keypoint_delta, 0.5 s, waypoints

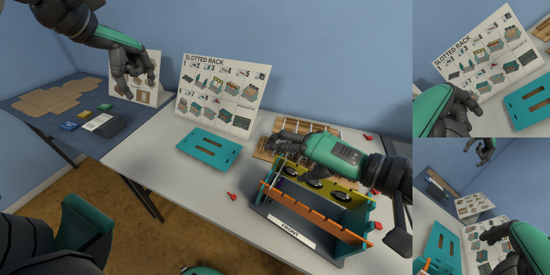R 173 315 235, -32 82 48, -62 -56 54, 96, tips 15 -9 124, 24 102 126, 6 105 125, -10 41 66, -21 39 60. L -170 164 359, 0 100 0, -47 -1 -88, 36, tips 15 -12 125, 15 -82 125, 6 -44 74, -10 -40 66, -21 -39 59. Base. Head 28 37. Camera 1289, -4 69 72, 100 6 0

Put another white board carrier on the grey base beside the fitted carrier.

R516484618529484487561575434t500525501i500476500m500476500r500500499l500500500 L500500500497499496501499504t500500500i500500500m500500500r500500500l500500500 B500500500
